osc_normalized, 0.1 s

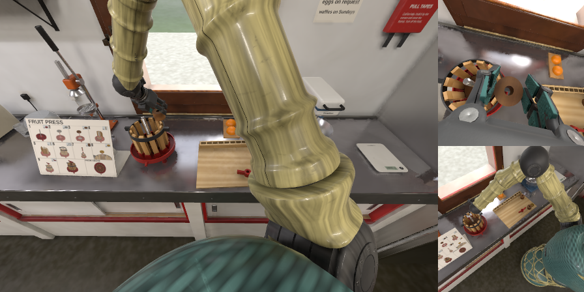R 829 -273 316, 40 -46 -80, -74 -67 1, 53. Base. Head -40 45. Camera 113 -52 752, 54 -45 -71, -64 -77 0

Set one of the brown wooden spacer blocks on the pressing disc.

[0.109, 0.100, 0.055, -0.001, -0.005, 0.004, 0.23, 0.000, 0.000, 0.000, 0.000, 0.000]
